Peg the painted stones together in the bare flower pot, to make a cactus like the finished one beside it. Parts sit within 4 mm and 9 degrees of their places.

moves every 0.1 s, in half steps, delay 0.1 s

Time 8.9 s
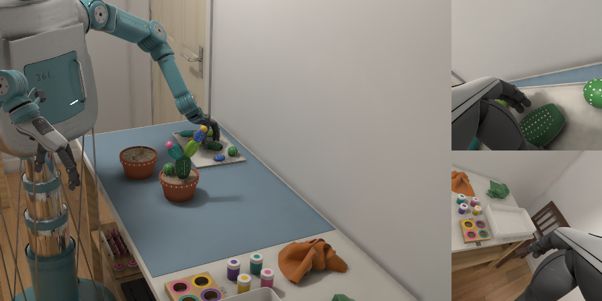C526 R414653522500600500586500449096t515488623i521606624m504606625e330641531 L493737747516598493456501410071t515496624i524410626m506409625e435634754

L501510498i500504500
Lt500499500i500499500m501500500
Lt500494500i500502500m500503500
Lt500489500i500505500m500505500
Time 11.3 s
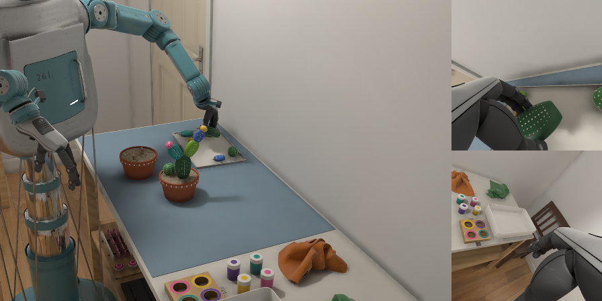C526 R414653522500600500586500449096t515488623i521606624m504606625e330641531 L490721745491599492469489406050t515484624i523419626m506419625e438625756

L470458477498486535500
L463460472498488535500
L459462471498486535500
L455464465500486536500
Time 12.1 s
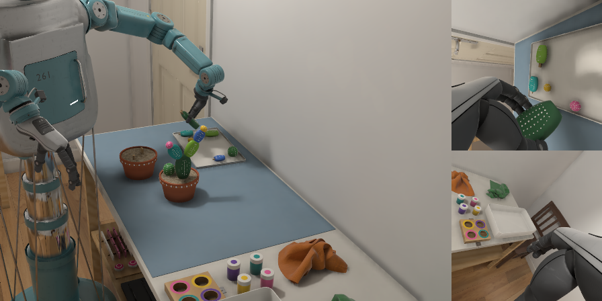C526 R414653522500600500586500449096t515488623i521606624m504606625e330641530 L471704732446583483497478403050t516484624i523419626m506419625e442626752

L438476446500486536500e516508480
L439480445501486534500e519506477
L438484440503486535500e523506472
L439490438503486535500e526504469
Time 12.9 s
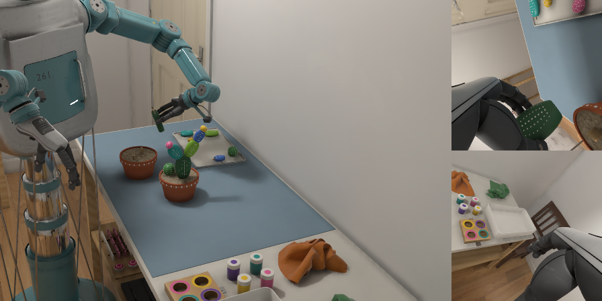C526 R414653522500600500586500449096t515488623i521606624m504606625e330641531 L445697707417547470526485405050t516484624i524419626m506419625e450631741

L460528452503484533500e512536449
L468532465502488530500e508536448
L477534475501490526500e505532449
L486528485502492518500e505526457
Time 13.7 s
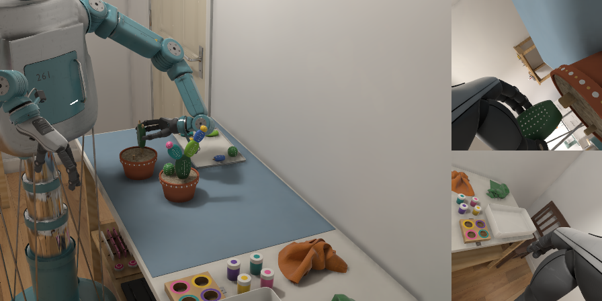C526 R414653522500600500586500449096t515488623i521606624m504606625e330641531 L434705694411518458543500410050t516484624i524419626m506419625e453642723

hold
hold
L500504500501500498500
L498508499501502498500
L498510499e506498489
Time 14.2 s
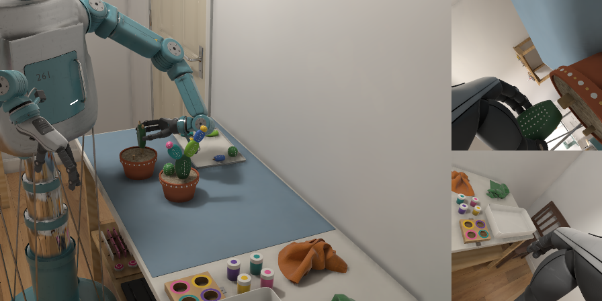C526 R414653522500600500586500449096t515488623i521606624m504606625e330641531 L434706694411519458543500410050t516484624i524419626m506419625e453642723

L500508500e506496489
L503508499e501498492
L500510500
L500510500
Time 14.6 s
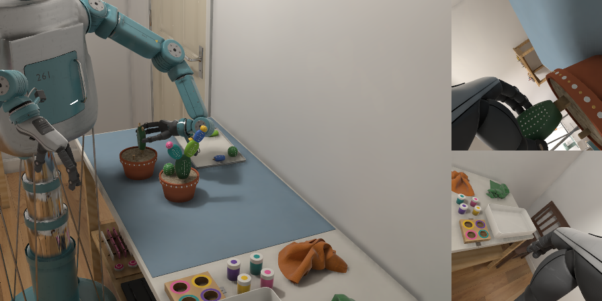C526 R414653522500600500586500449096t515488623i521606624m504606625e330641530 L434708694411519459542500409050t516484624i524419626m506419625e454642721

L500510500
L500510500
L500510500i500510499
L500510500
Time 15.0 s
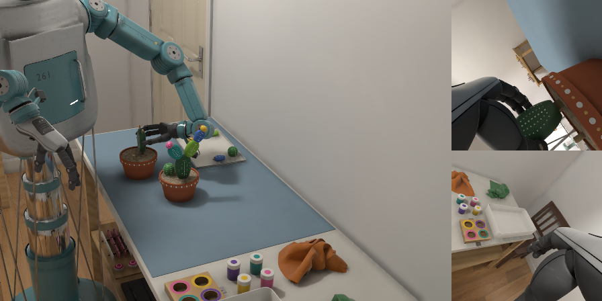C526 R414653522500600500586500449096t515488623i521606624m504606625e330641531 L434710694411519459542500409050t516484624i524419626m506419625e454644720

L500510500
L500510500
L500510500
hold
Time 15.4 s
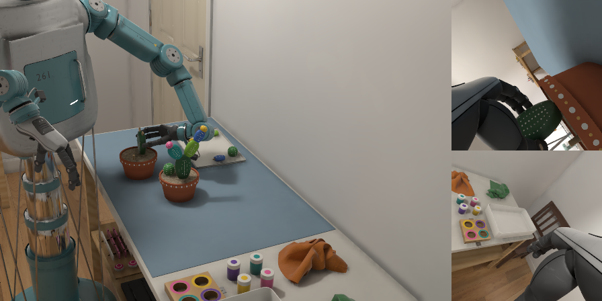C526 R414653522500600500586500449096t515488623i521606624m504606625e330641531 L434713694411519459542500409050t516484624i524419626m507419625e453645718

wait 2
Lt500490499i500505500m500506499
Lt500499500i500501500m500501500
Lt500501500i500499500m500499500
Lt500501500i500498500m500498500
Lt500501500i500498500m500498500
Lt500502500i500497500m500497500
Lt500507500i500495500m500495500
Lt500506500i499497500m500497500
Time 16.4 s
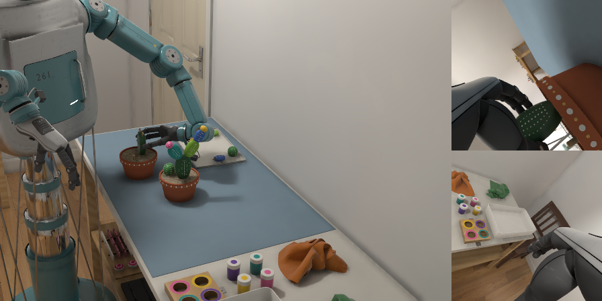C526 R414653522500600500586500449096t515488623i521606624m504606625e330641531 L434713694411519459542500409056t516487624i525416626m507416625e453646717

Lm500499500
hold
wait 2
L502496501
L506488502
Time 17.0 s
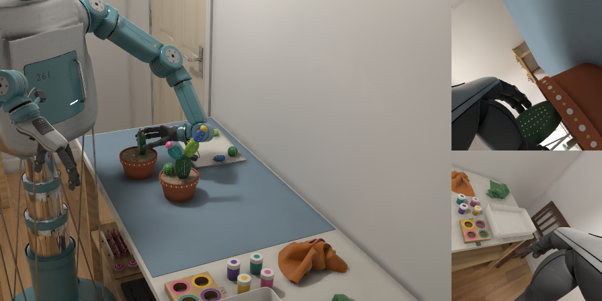C526 R414653522500600500586500449096t515488623i521606624m504606625e330641531 L434713694411519459542500409065t516493624i524413626m507413625e453646717

L511476506499500497500
L516468510499500496500t500498500i500502500m500502500e514468522
L521468518503500491500t500496500i500501500e515460529
L524472528507500486500t500491500i500503500m500504500
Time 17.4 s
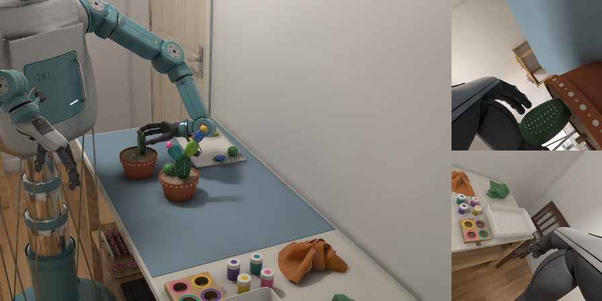C526 R414653522500600500586500449096t515488623i521606624m504606625e330641531 L436709695411521459542499409064t516493624i524414626m507414625e454642721

L526482541510500478500t500499500i500500499m500501500
L530496553510500472500t499502500i500501500
L533508563511502468500
L535516570515502465500t500502500
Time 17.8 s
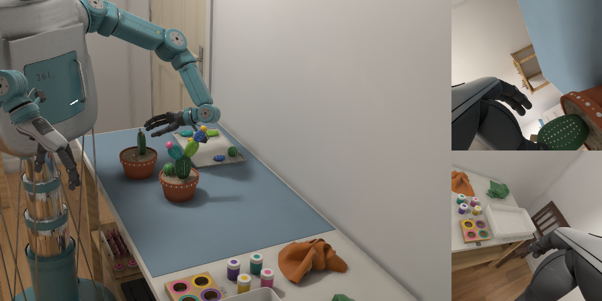C526 R414653522500600500586500449096t515488623i521606624m504606625e330641531 L442706703416537460542498409058t515489624i524415625m507416625e456633730

L539520575515502465500
L544522581515500465500
L547520584515500465500
L551520584515502465500
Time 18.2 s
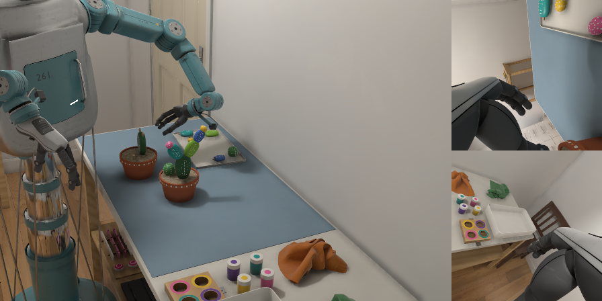C526 R414653522500600500586500449096t515488623i521606624m504606625e330641531 L450710719428560466541498409060t515490624i524416626m507416625e453627738

L554520583515502465500
L555518583515502465500
L555518583515502465500e494482517
L556518581515502465500
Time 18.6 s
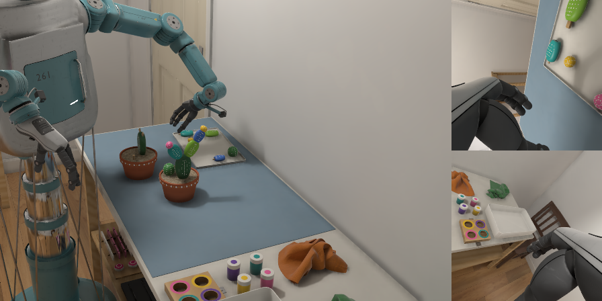C526 R414653522500600500586500449096t515488623i521606624m504606625e330641531 L462715738445580474539497408060t515490624i524416626m507416625e451624744

L557516578515502465500
L554516574516504465500
L552516569517504464500
L547518565515504463500
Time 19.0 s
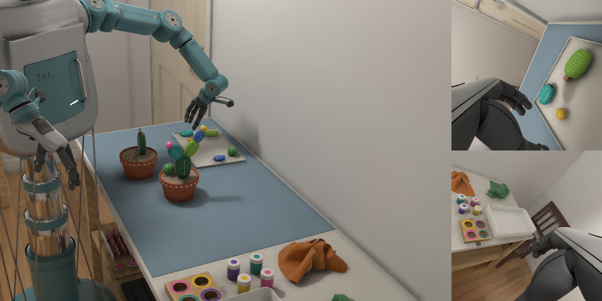C526 R414653522500600500586500449096t515488623i521606624m504606625e330641531 L475719755467593485537498407060t515490624i524416626m507416625e449622746

L541518557515504465500
L537518551515504465500
L532518543515504465500
L524518534516504465500
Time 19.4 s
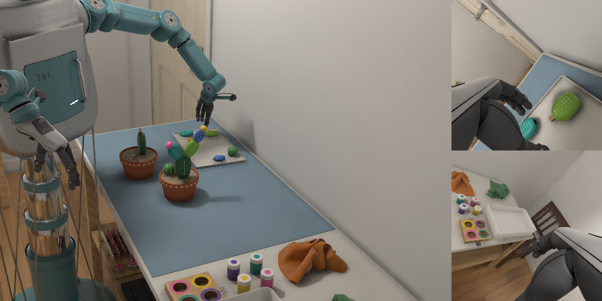C526 R414653522500600500586500449096t515488623i521606624m504606625e330641531 L485723768491600496534499406060t515490624i524416626m507416625e448622748

L517518523513504469500
L512516515511506474500
L506512508509504482500
L503508503505502487500
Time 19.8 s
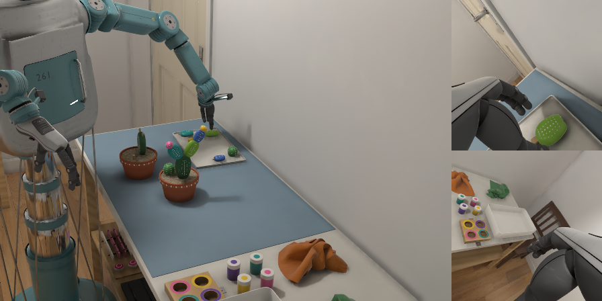C526 R414653522500600500586500449096t515488623i521606624m504606625e330641530 L489727774513599506531502405060t515490624i524416626m507416625e446623749

hold
hold
hold
L499506502
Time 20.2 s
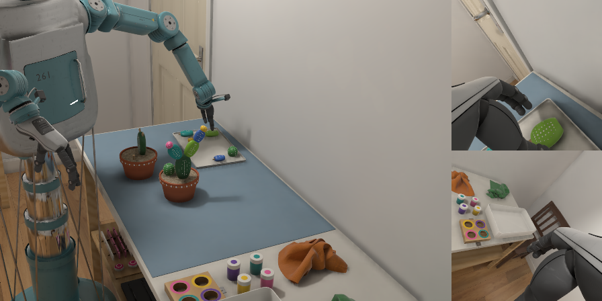C526 R414653522500600500586500449096t515488623i521606624m504606625e330641530 L490728774519598508530502405060t515490624i524416626m507416625e446624749

L501512503
L503518503
L503524503
L503528503
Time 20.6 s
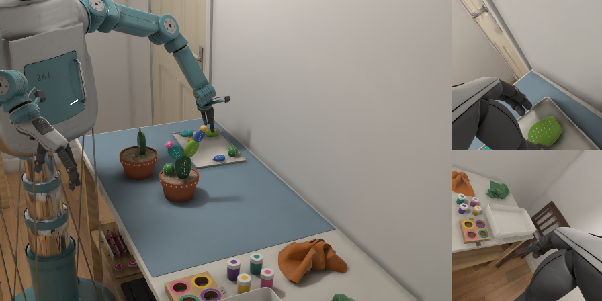C526 R414653522500600500586500449096t515488623i521606624m504606625e330641530 L490731775519598508530502405060t515490624i524416626m507416625e446626748

L504530501
L504526501501502498500
L502522501t500497500i500502500m500503500
L502514501t500495500i500504500m500505500
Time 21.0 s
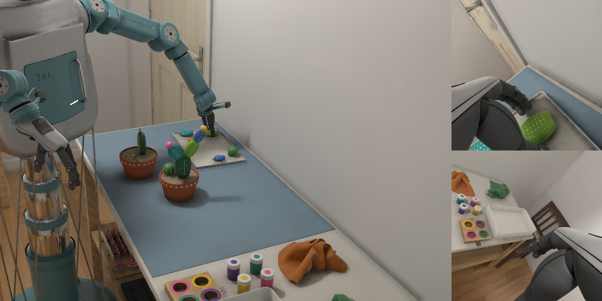C526 R414653522500600500586500449096t515488623i521606624m504606625e330641530 L491737776520598508530502405060t515490624i524416626m507416625e447632744

L500508500i500504500
L500504500t500498500i500501500m500501500
Lt500492499i500504499m500504499
Lt500487498i500506499m500506498
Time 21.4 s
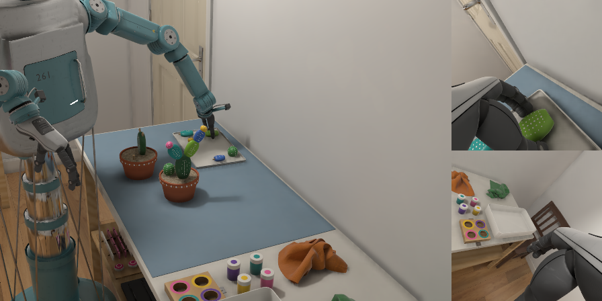C526 R414653522500600500586500449096t515488623i521606624m504606625e330641530 L491738776520598508530502405051t515486624i524419626m507420625e447634743

Lt500489499m500506499
L499500502t501487498i500507500m500507499
Lt501488498i499507500m499508499
Lt501485497i499509499m499511498
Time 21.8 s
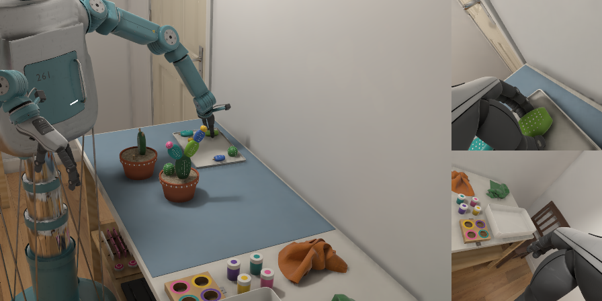C526 R414653522500600500586500449096t515488623i521606624m504606625e330641530 L491738776520598508530502405038t516477624i524425625m507424625e447634742

hold
Lt501483496m500510498
hold
hold
L500494500
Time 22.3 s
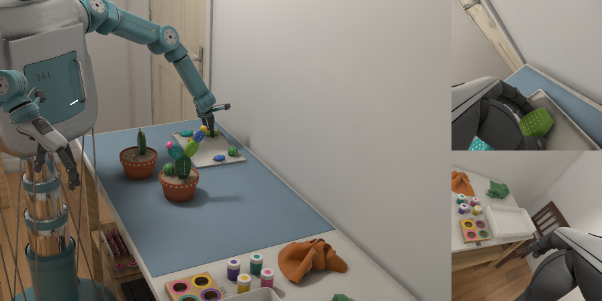C526 R414653522500600500586500449096t515488623i521606624m504606625e330641530 L491738776520598508530502405037t516478624i523426625m506426625e447634743

L500486500e507484505
L500474500499500504500
L499464497497502508500
L497458497495506515500
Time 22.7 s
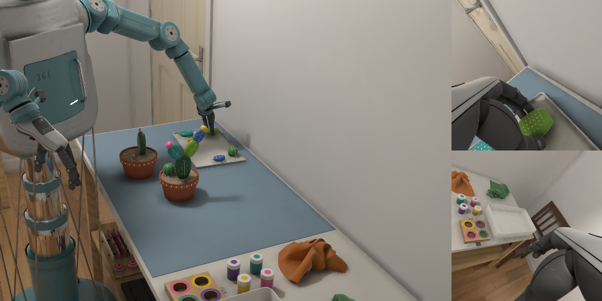C526 R414653522500600500586500449096t515488623i521606624m504606625e330641531 L491735775518598507529502404037t516478624i523426625m506426625e448631744

L494456494491510520500
L487460489488512528500
L479462482487512531500
L471466473486512533500
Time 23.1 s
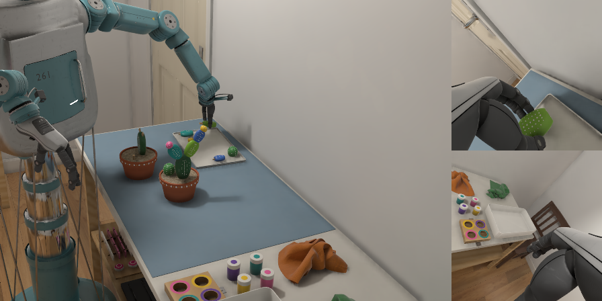C526 R414653522500600500586500449096t515488623i521606624m504606625e330641531 L488726773502600500522499402037t516478624i523426625m506426625e447623749

L463466468485512535500
L455468461484512535500
L448468454484510535500
L440468447483508536500t500483496
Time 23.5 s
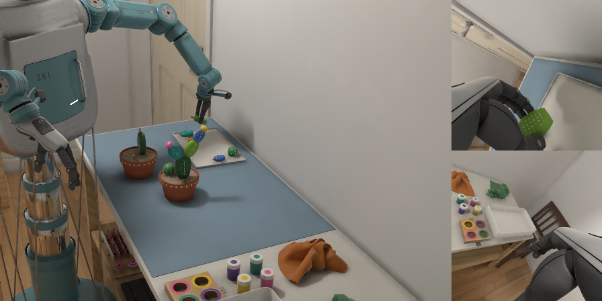C526 R414653522500600500586500449096t515488623i521606624m504606625e330641531 L479719765477597489515493401037t516478624i523426625m506426625e445617753

L436468441483508536500
L433468436484508535500
L432468434484508535500
L429466430482506534500
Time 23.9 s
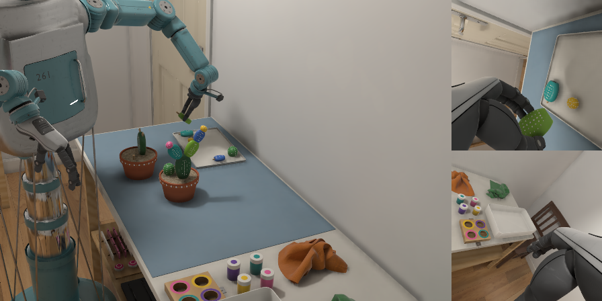C526 R414653522500600500586500449096t515488623i521606624m504606625e330641531 L465712752453586480511484402037t515478624i523426625m506425625e443614756

L430466429482504534500
L433464425480502531500
L434464424480502531500
L436466422478500533500
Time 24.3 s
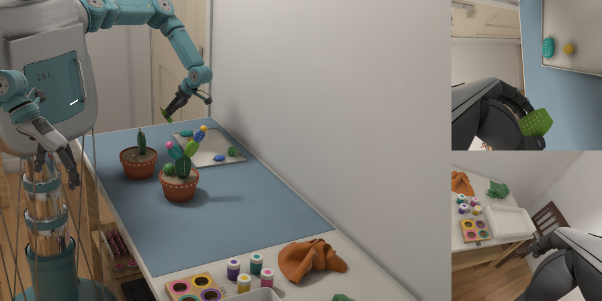C526 R414653522500600500586500449096t515488623i521606624m504606625e330641531 L450703736434570471513473405037t515478624i523426625m506425625e442612757

L439466421478500533500
L444468423477498530500
L450474425473496529500e513506488
L459482430471494528500e517508483
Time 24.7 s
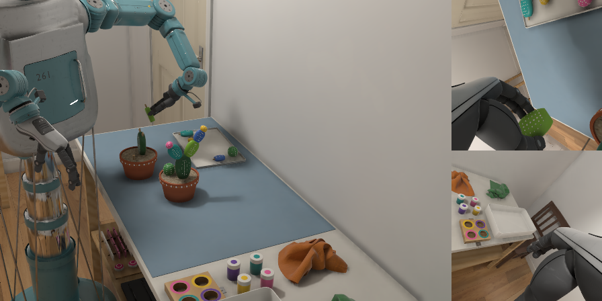C526 R414653522500600500586500449096t515488623i521606624m504606625e330641531 L437696719421548461520461410037t515478624i523426625m506425625e443613756

L469490438470494525500
L477500450472494520500
L485506463476494515500
L493508476481496510500
